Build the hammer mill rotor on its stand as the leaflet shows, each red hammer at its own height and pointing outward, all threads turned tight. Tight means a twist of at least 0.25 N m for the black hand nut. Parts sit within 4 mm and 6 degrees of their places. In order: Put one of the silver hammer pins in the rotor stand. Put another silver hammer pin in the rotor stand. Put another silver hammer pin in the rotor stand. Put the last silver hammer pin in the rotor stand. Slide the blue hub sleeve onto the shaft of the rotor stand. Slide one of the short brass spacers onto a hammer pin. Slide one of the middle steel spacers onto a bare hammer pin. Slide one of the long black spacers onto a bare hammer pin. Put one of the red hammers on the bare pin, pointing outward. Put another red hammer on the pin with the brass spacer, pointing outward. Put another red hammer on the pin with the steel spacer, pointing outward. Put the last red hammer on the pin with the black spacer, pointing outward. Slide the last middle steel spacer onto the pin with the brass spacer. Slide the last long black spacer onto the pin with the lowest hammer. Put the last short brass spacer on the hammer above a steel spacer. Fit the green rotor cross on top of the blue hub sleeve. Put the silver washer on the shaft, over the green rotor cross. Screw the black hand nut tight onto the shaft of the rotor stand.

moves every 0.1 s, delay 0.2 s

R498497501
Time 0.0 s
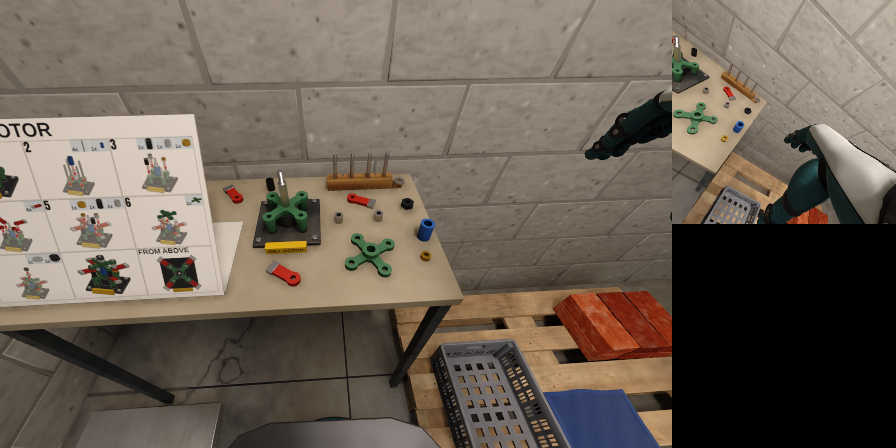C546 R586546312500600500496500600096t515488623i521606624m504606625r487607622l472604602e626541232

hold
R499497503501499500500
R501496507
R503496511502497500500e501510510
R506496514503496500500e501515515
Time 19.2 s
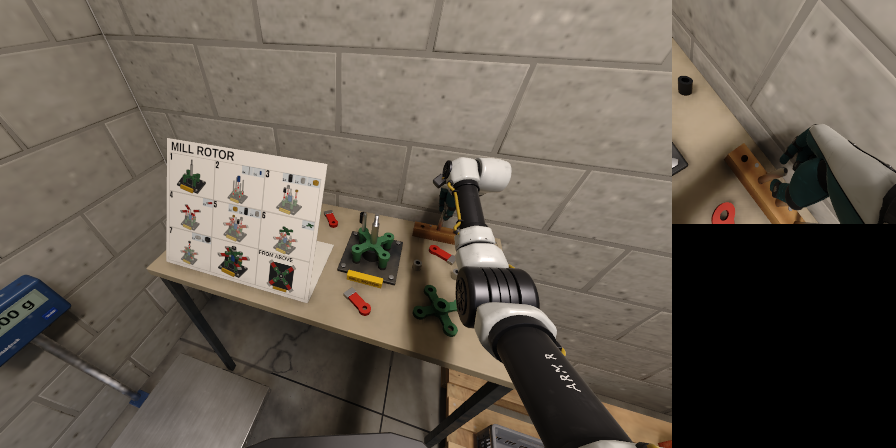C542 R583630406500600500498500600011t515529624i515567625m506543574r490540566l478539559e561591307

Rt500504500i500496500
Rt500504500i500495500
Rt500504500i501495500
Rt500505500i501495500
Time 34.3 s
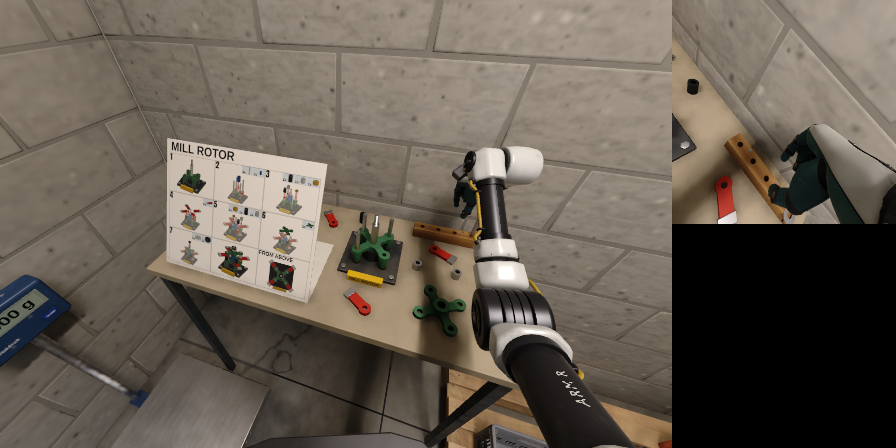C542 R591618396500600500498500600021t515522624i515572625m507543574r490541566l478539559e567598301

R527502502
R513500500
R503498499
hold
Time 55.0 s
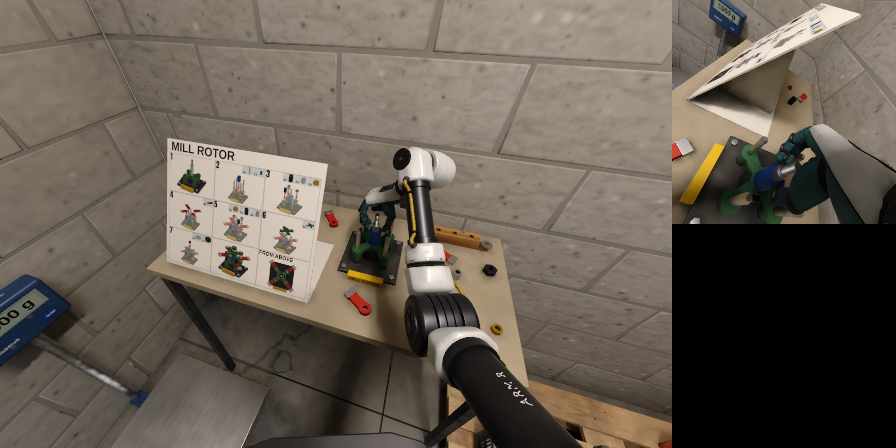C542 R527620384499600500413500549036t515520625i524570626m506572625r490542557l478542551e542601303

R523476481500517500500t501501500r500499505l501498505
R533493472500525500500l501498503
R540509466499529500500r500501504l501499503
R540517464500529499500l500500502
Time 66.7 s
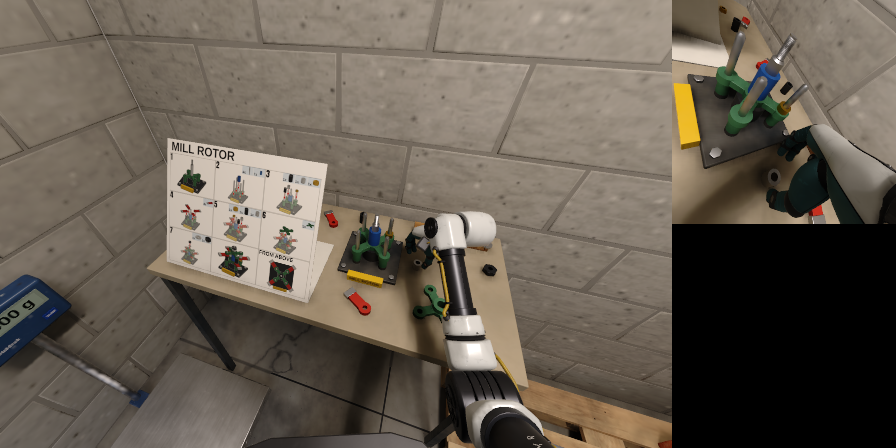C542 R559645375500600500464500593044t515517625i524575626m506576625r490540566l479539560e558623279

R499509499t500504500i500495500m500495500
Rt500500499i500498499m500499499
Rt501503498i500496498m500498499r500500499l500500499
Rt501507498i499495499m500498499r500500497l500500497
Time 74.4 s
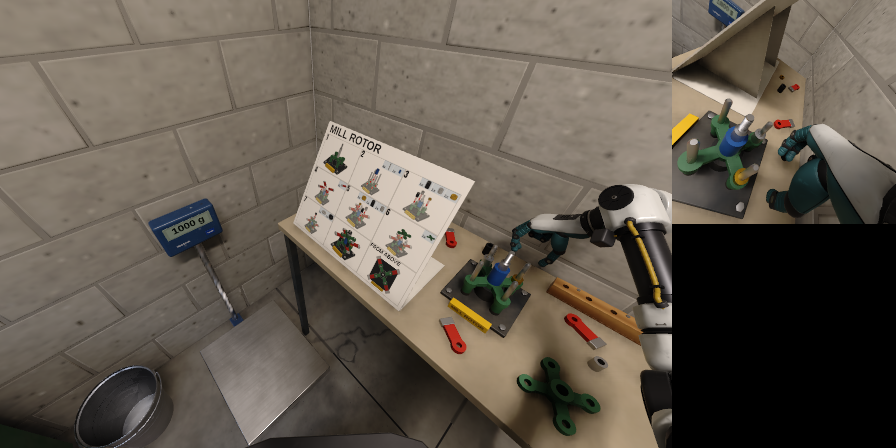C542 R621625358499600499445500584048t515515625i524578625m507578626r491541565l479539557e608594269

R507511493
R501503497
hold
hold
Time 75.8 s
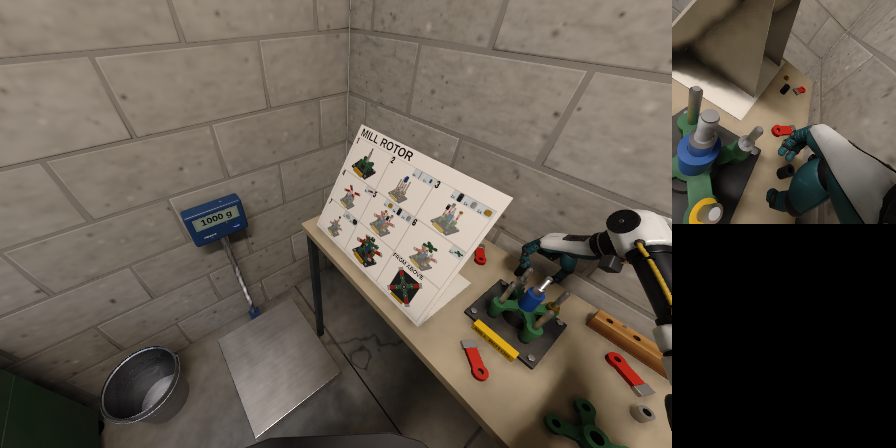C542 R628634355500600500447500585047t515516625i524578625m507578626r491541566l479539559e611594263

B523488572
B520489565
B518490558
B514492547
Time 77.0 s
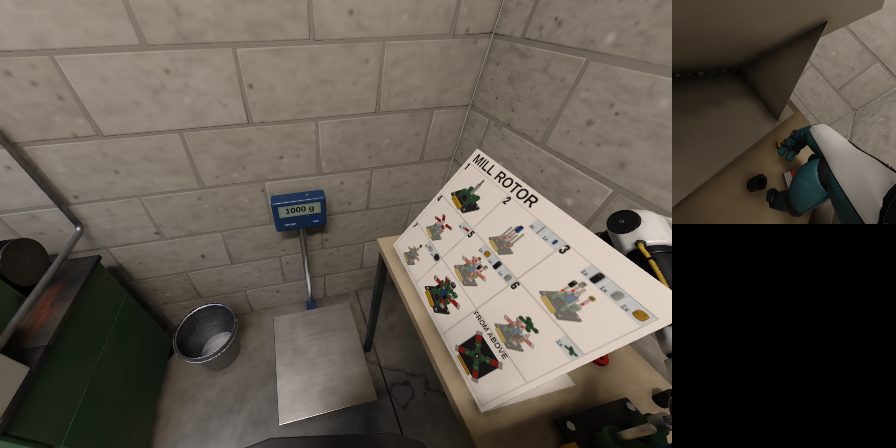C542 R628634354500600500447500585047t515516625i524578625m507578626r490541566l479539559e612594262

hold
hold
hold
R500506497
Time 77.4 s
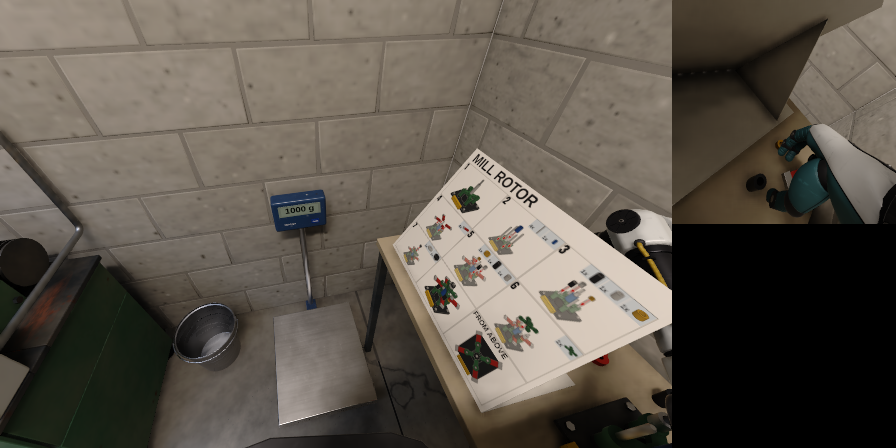C542 R628634354500600500447500585047t515516625i524578625m507578626r490541566l479539559e611594262

R500513497500501500500
R500517497
R500513498
R500507499
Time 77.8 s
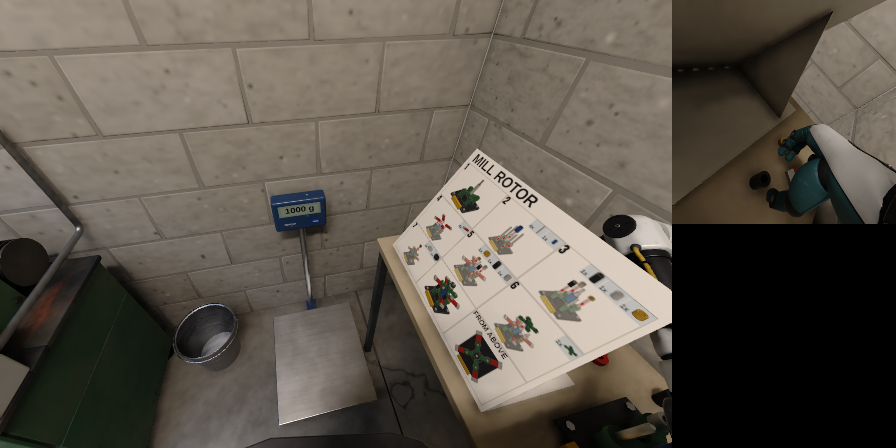C542 R628638354500600500448500585047t515516625i524578625m507578626r490541566l479539559e611595262

R499501499
hold
hold
hold
R498506495500500499500t500505500i500495501m500495500
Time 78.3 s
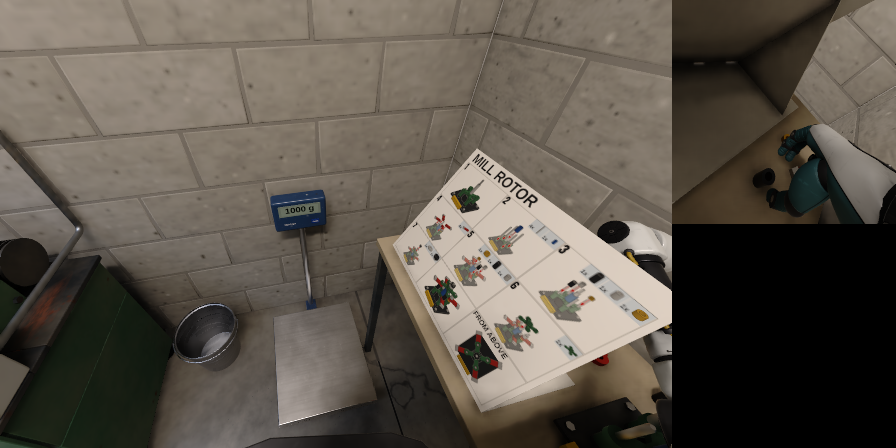C542 R628641354500600500448500585047t515516625i524578625m507578626r490541566l479539559e610597262

R496513492
R497517494t500501500i499500500m500499500
R498515497t500506499i500497499m500497499r500500499
R498510499t500501500i500499500m500499500r499500500
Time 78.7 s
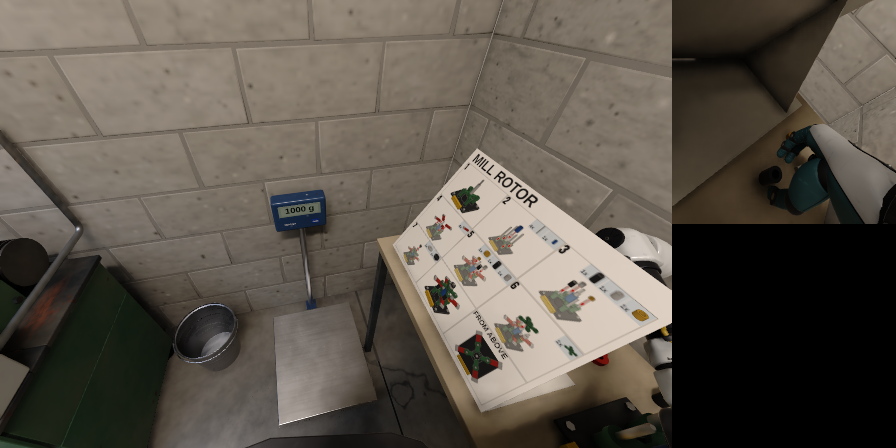C542 R628645352500600500448501585039t515520625i524574626m506574626r491541566l479539559e611597260

Ri500498500
hold
hold
Rt500506500i500493500m500493500
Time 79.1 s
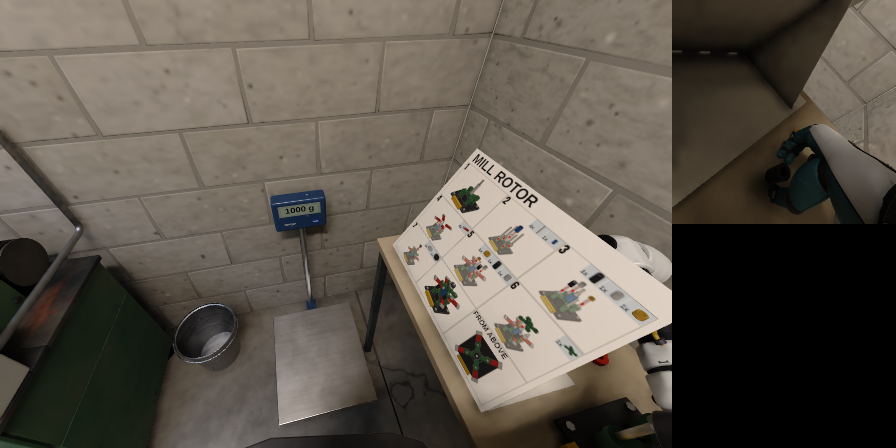C542 R628649352500600500448500585037t515521625i523573626m506573626r490541566l479539559e609599260

R500498499t500512500i500488500m500487500
Rt500507500i500493500m500494500
Rt500506499i500497499m500497499r500500499
Rt501506498i500498499m500498498r500500497l501501498
Rt501508498i500496499m500496498
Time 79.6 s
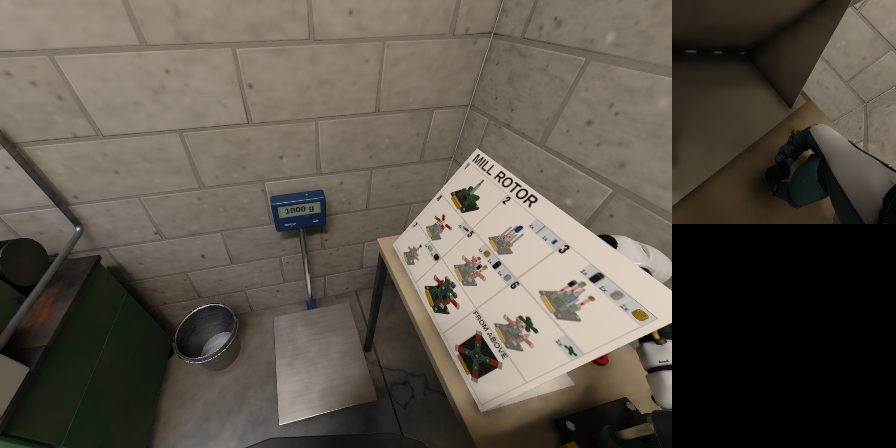C542 R628649352500600500448500585020t515529625i524564626m507564626r490541566l479539559e609599260

Rt500505499m500497499r500500497l501501497
Rt500504499r500500497
Rl500500498
Rt501505499r500500497l500500498
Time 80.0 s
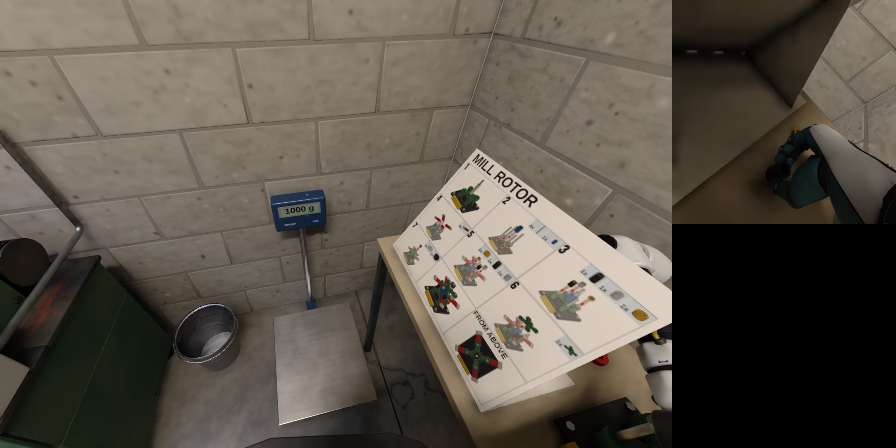C542 R628649352500600500448500585017t515531624i524564625m507562624r490541563l479540556e609599260

Rl500500498
R498493499501499500500t501506499r500501498l500501498
R498484499i499496499r500501498
R498475499m500498500l500501499
R498471499500500501500i499495499m500497500r500501498
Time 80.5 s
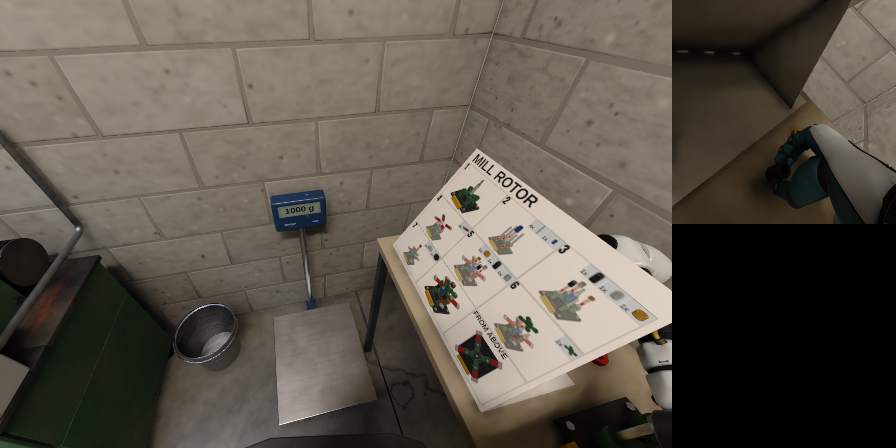C542 R628648352500600500448500585017t515531624i524564625m507562625r490541560l478540554e610599260

R499471499
R499474499
R499481499
R499490499
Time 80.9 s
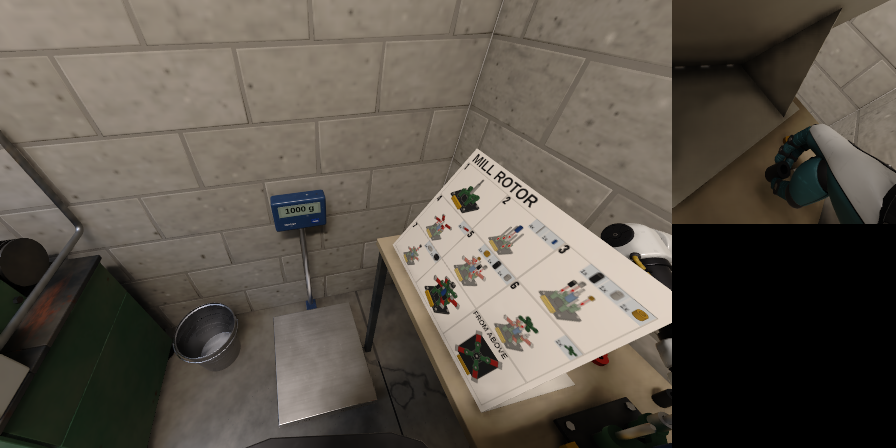C542 R627638352500600501447499585017t515531624i524563626m507562625r490542558l478541553e613595259

R499495499
hold
hold
B500500499
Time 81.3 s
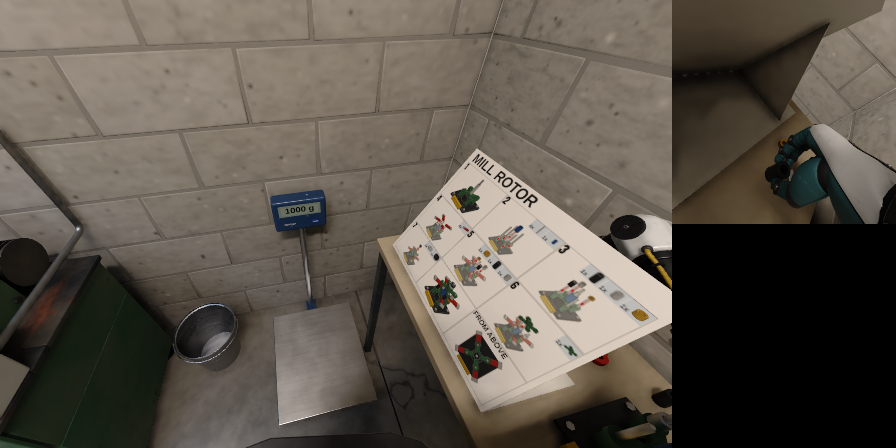C542 R628634352499600501447499585017t515531624i524563626m507562625r490542557l478541553e614593258

B498501492
B494504480
B490507465
B486510452
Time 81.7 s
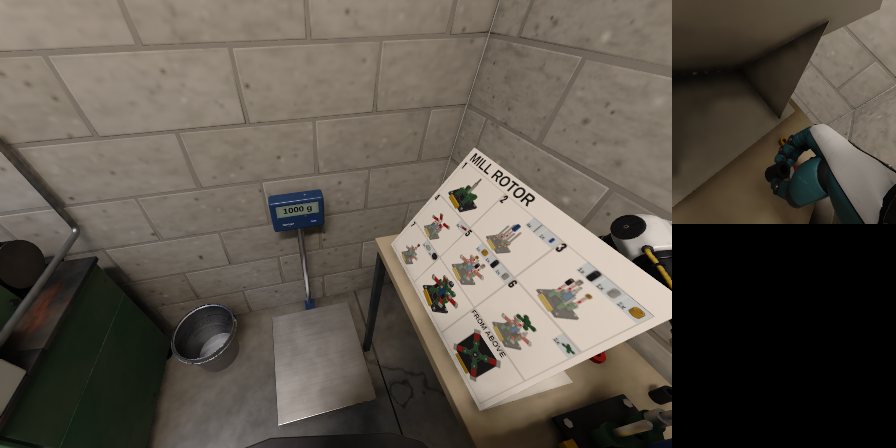C542 R627634352499600500447499585017t515531624i524563626m507562625r490542557l478541553e614593259

B483512441
B482514433
B481515428
B480515428
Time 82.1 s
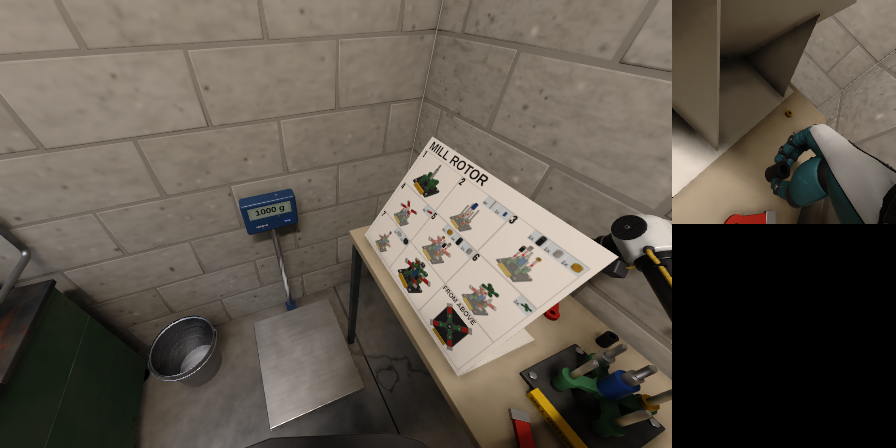C542 R627634352499600501447499585017t515531624i524563626m507562625r490542557l478541553e614592262

B481515430
B483514435
B484512442
B487509452
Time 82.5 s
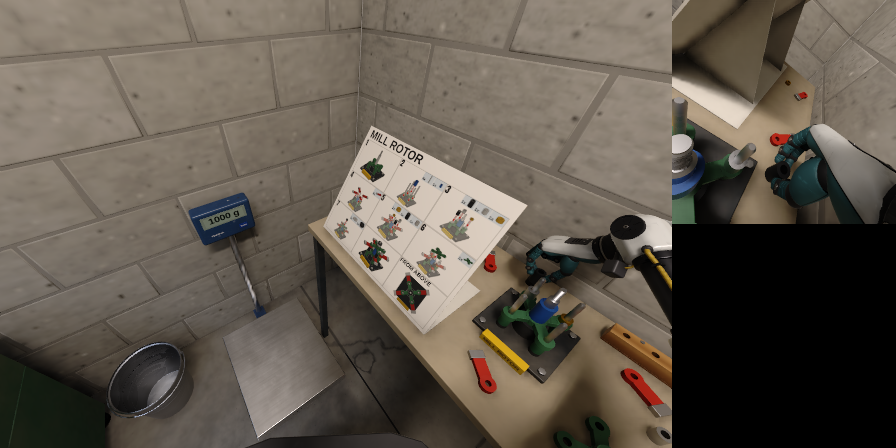C542 R627634352499600501447499585017t515531624i524563626m507562625r490542557l478541553e614593263

B491506466
B494504480
hold
hold
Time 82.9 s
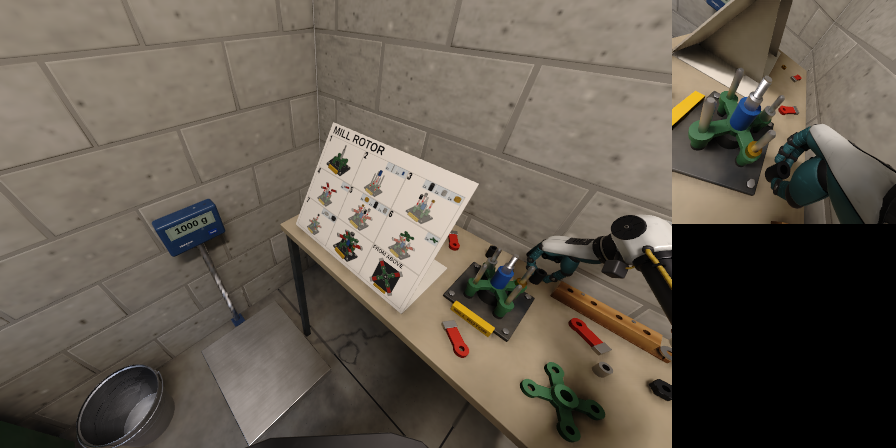C542 R628634352499600501447499585017t515531624i524563626m507561625r490542557l478541553e614593260

hold
hold
hold
hold
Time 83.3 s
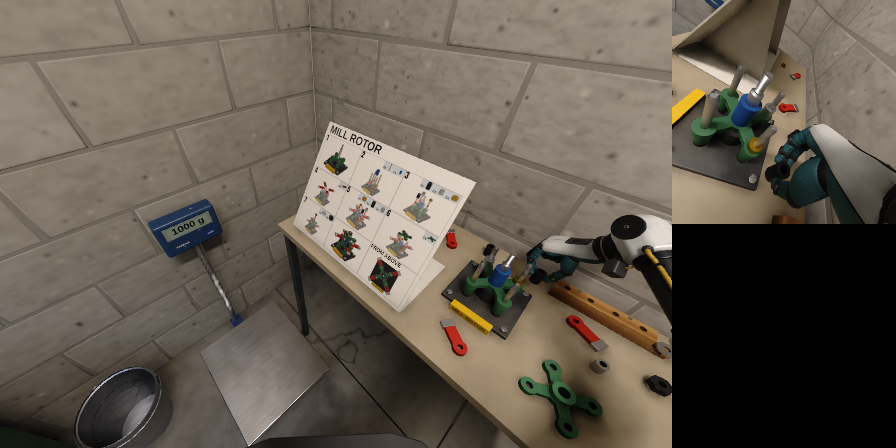C542 R628634352499600501447499585017t515531624i524563626m507561625r490542557l478541553e614593258

R492488503500497500500
R484478508500494500500
R475466514500491500500
R469460515500490500500
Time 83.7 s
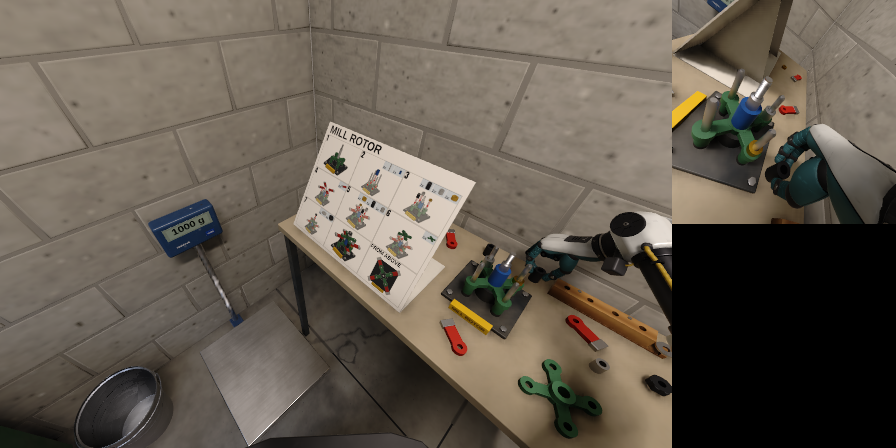C542 R626632353499600501445499584017t515531624i524563626m507561625r490542557l478541553e613593259

R462457513500490500500
R458458509500490499500
R454463503499490500500t502507498m499497498
R451470496499491500500
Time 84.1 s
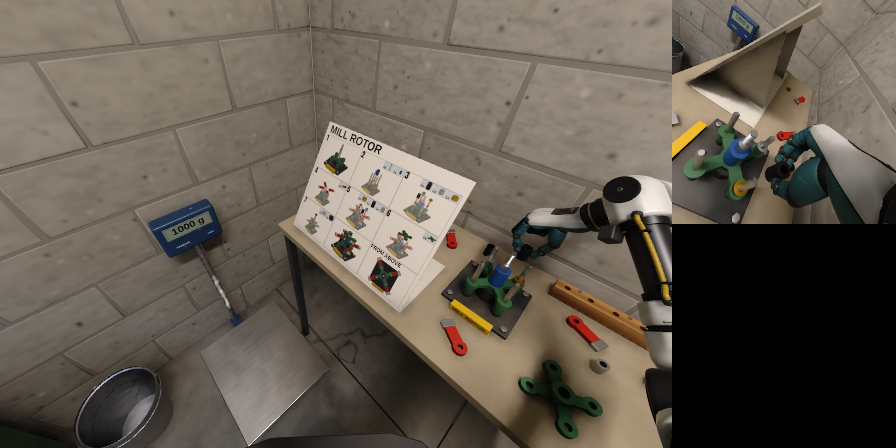C542 R613617359499600501434499575017t515531624i524563626m507561625r490542557l478541553e609593269

R450483486500491500500
R455496478500492500500
R467506477500494501500
R479509481500496501500m500499500
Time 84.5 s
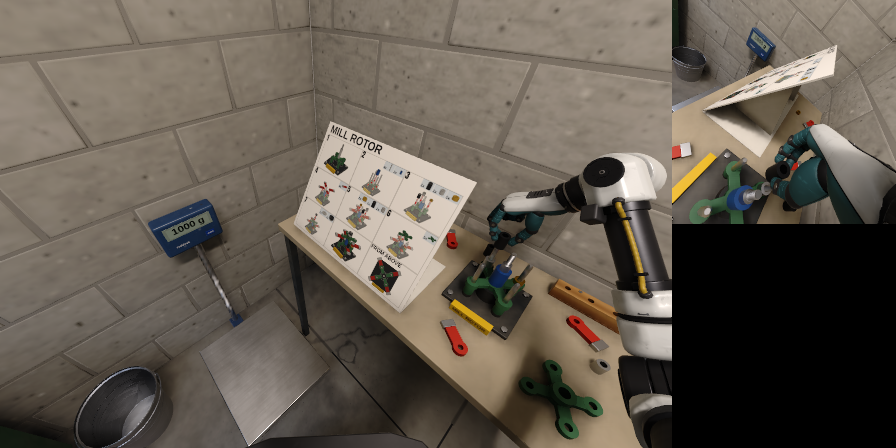C542 R594607356500600500425500566016t516531624i524563626m506561624r490542557l478541553e605595273

R490507489
hold
hold
R499498499t500506498
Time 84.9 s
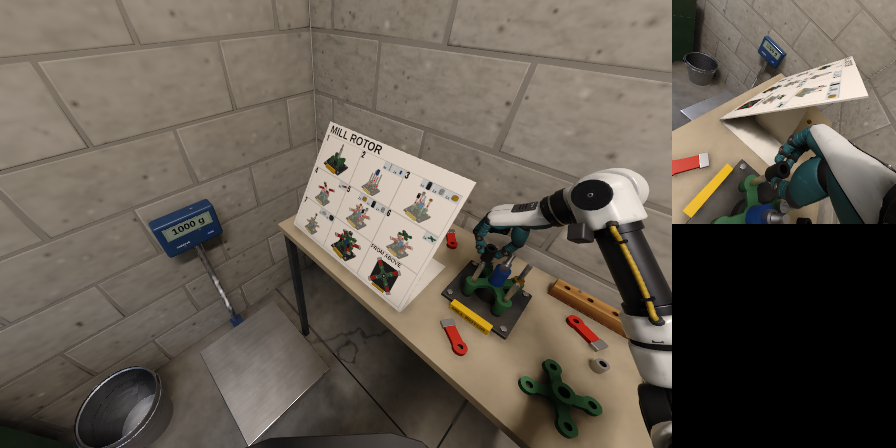C542 R587610350500600500422500563016t516531624i524563626m506561625r490542557l478541553e608597266

hold
hold
R500503499501500500500
R501507500502500500500
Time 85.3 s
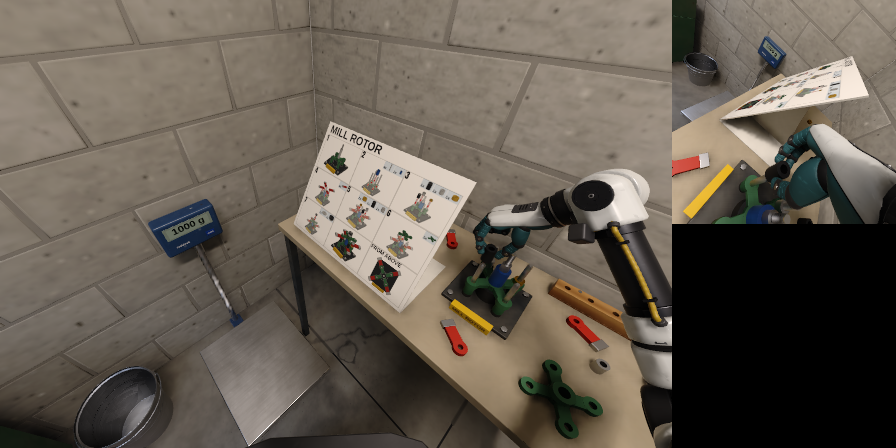C542 R587610350499600500422499563016t515531624i524563626m506561625r490542557l478541553e608597266

R500510500
R500510499
R499510499
R499511499
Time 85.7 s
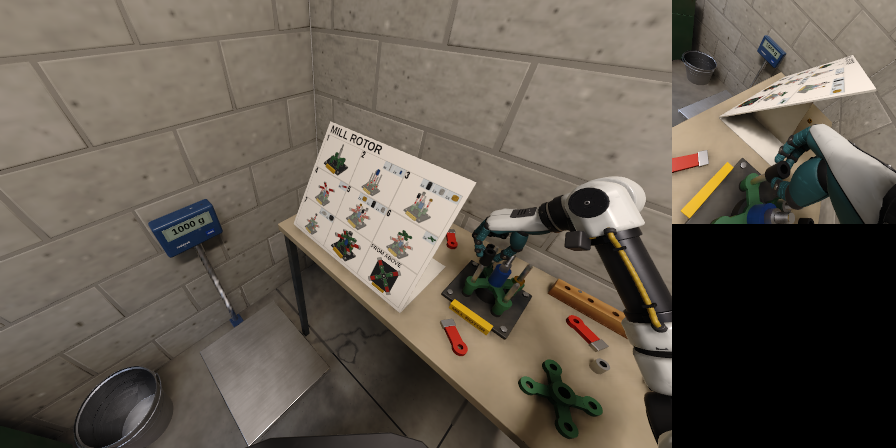C542 R587614351499600502422498563016t515531624i524563626m506561625r490542557l478541553e609598264

R498514499
R498517499
R499519499
R499519499
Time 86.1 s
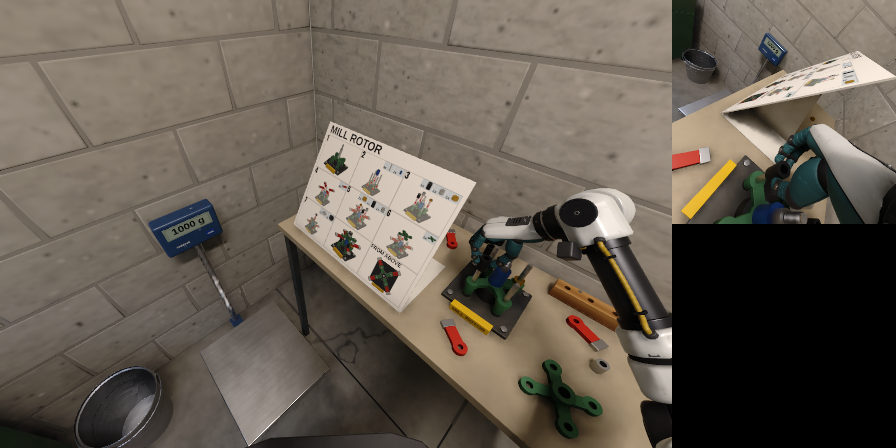C542 R587620350499600502422498563016t515531624i524563626m506561625r490542557l478541553e608600262

R499520499
R499519499
R499514499
R499508500
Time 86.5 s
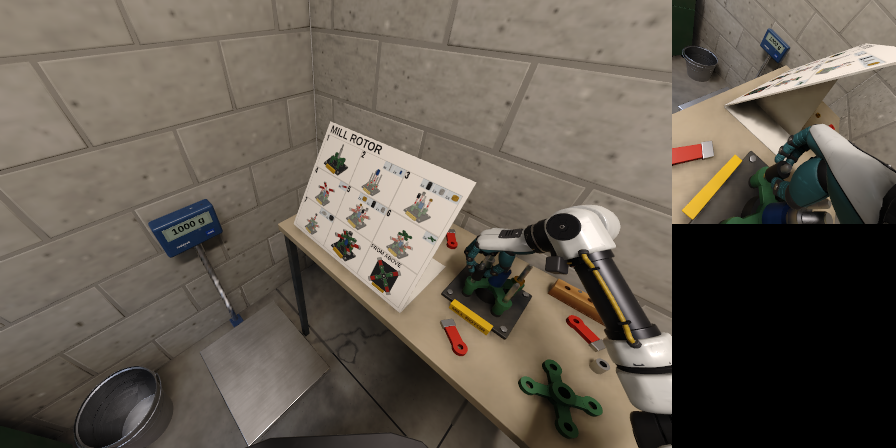C542 R587629350499600502422498563016t515531624i524563626m506561625r490542557l478541553e606603261

hold
hold
hold
hold
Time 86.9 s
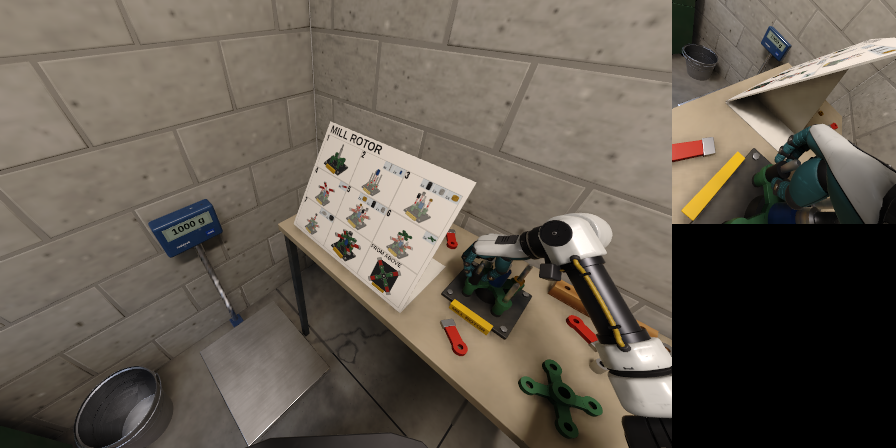C542 R587632351499600502422498563016t515531624i524563626m506561625r490542557l478541553e605605260

Rt500504500i499497499
R499496499t500501500i500499500m500499500
R499488499t500499500i500502500m500502500
R499477499501499500500t500497500i500504500m500504500
R499466499t500493500i500508500m500509500r500500501l500500501
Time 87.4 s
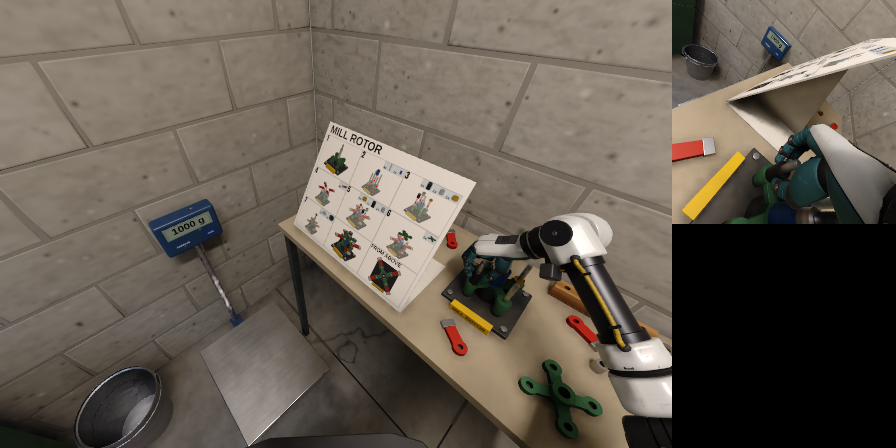C542 R587632350499600502422498563017t515530624i524563626m506561625r490542557l478541553e605605260

R497463497500498500500t500486500i500515500m500516500r500499504l500499504
R490477489499490500500i500512500
R483497480499479500500l500500503
R478517472499473500500r500500502l501500502
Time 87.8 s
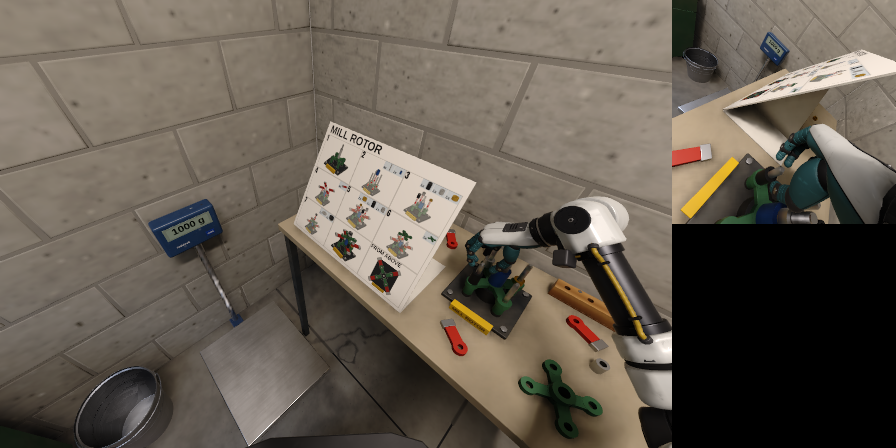C542 R587621350499600503421498561033t515523624i524572626m506570625r490542559l478541554e608600262

R477530468499472499500r500500502
R477537466499472499500r500500502l500500502
R478538467500474500500r500500502l500500501
R478537468500475500500r500500502l500500501
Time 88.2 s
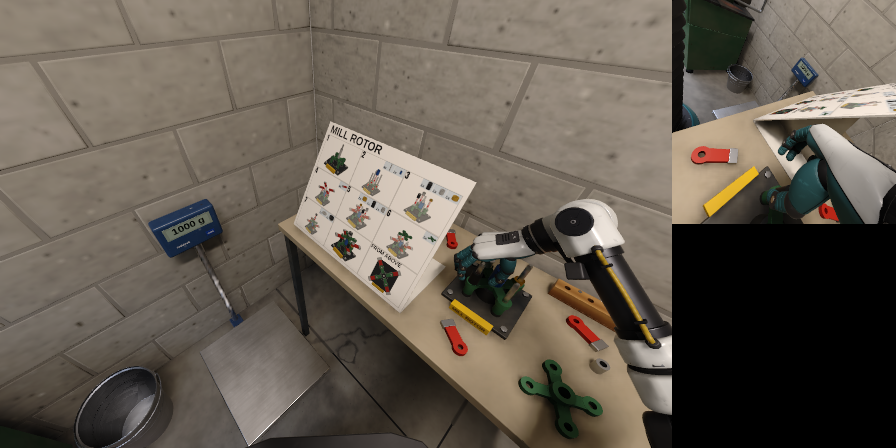C542 R580626340500600501405499532049t515515624i524579626m506579625r490541562l478540557e608602259

R480536470499477500500r500500502
R484528476499481500500l501499501
R489518484499487500500r500499501
R494508491r500499501
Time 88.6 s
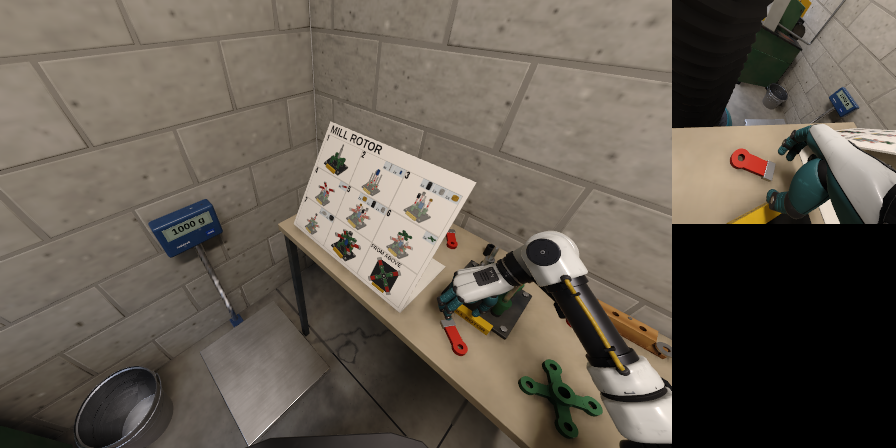C542 R571642327500600501400500497049t515515624i524579626m506579625r490541565l478540559e602611255

R497503497500498500500
hold
hold
hold
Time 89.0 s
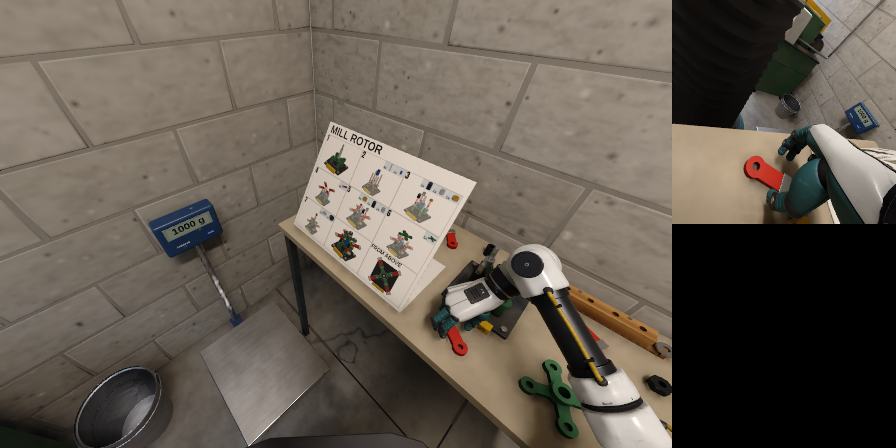C542 R569647323499600500401499485049t515515624i524579626m506579625r490540566l479539559e599615253

hold
hold
R499498500
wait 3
R499505498500501499500t500512500i500488499m501489500
R500510497i500488499
R500513497t500511500i500488500m500489500
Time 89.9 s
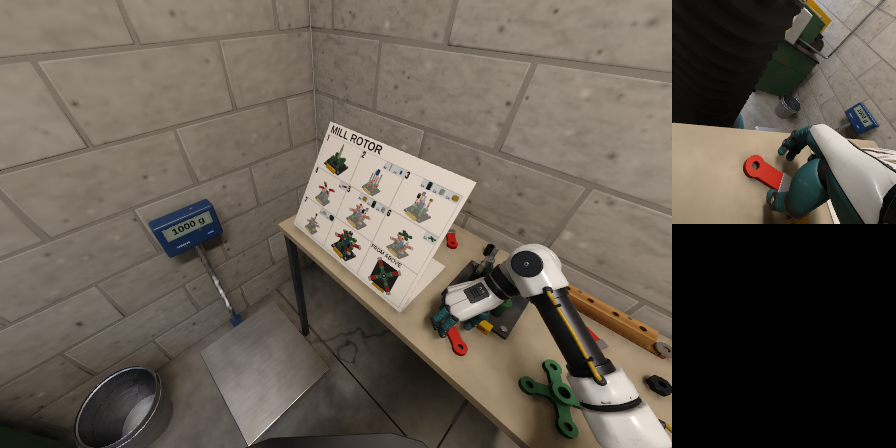C542 R569647323499600500401499486049t515515624i524579626m506579625r490540566l479539559e599615253

R500511498t500503500i500496500m500497500
R499506499t501503499m500499500r500500499l500500499
Rt501505498i499499499m500499499r500500497l500500497
Rt501507498i499498499m500497499l501500497
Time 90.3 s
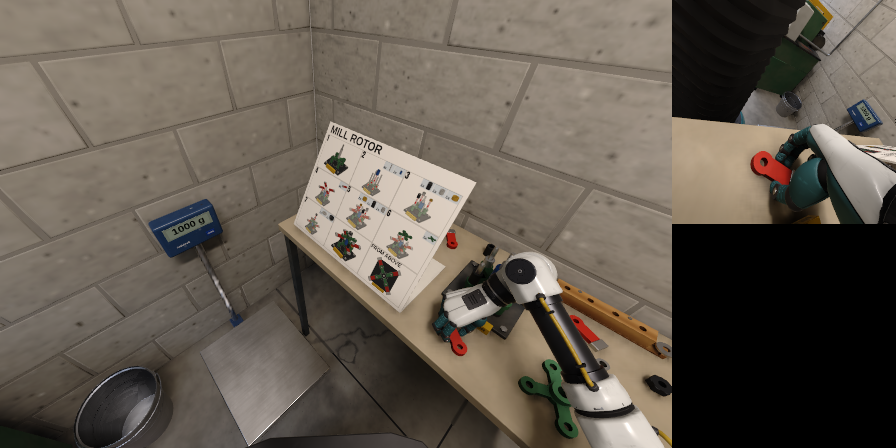C542 R569652322500600500401500486026t515526624i524566625m506567625r490540566l479539559e597617252

R499499500t500505499r500500497
Ri500497500r500500497l501501498
Rl500500498
Rr500500497l500500498
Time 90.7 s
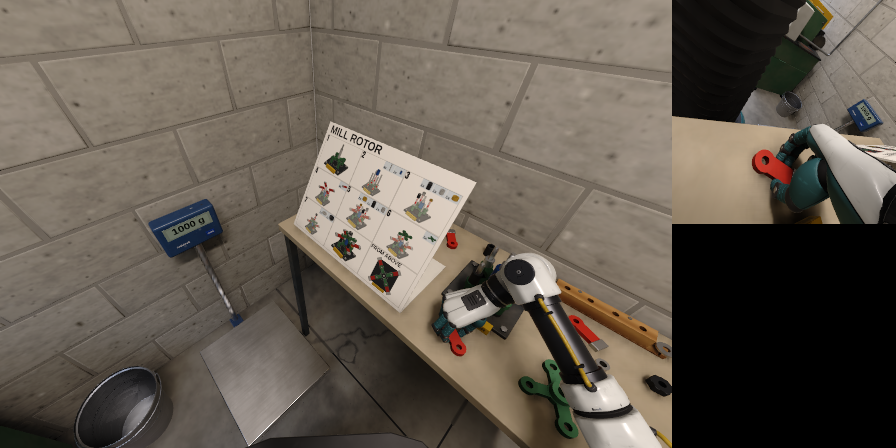C542 R569653322500600500401500486023t515528623i523566625m506566624r490540563l479539556e597617252

R499495499l500500498
R500487499500501500500t500505499r500501498
R502478504500505500500
R507472511500512500500m500497499r500501499l500501499
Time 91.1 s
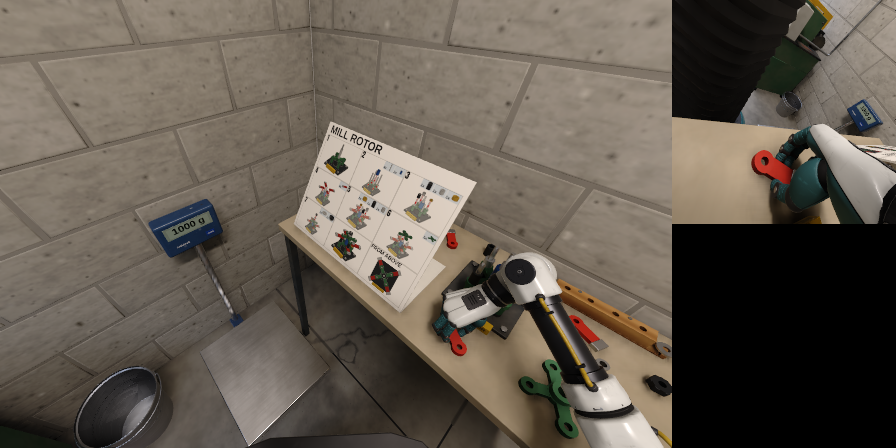C542 R569652322500600500401500487023t515528624i524566625m507566625r490540560l479540554e597617252

R511473516500519500500
R514477519500523500500i500497499r499501499l500501499
R513483518500522500500
R510488514500517500500
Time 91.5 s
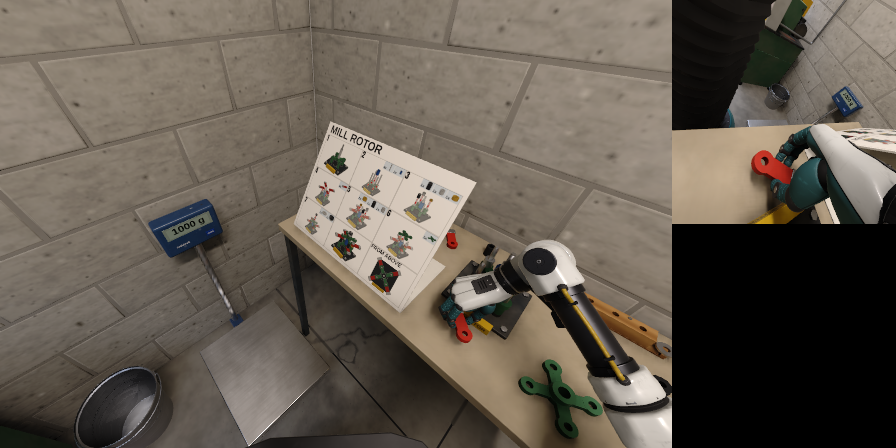C542 R573642327500600500400500506023t515528624i524566625m507566625r490541559l478541553e604610252

R506493509500511500500
hold
hold
hold
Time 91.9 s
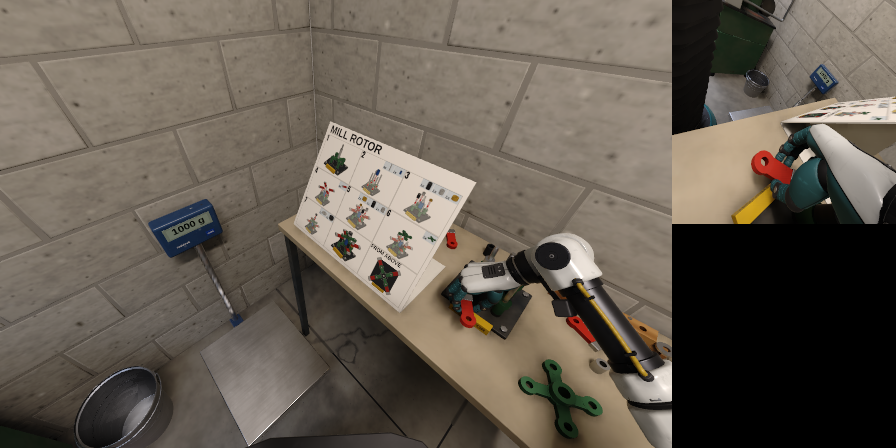C542 R576639332500600499404500527023t515528624i524565625m507566625r490541558l478541552e608605252

B500500499
B499501491
B496503475
B494506458
R498496497501500499500 B492508446
